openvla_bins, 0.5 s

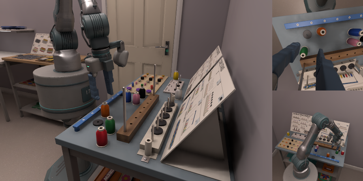R -109 5 673, 10 89 45, 73 -37 57, 50. Base. Camera 395, 1 -93 -37

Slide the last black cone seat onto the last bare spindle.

102 190 157 128 115 124 142 128 128 128
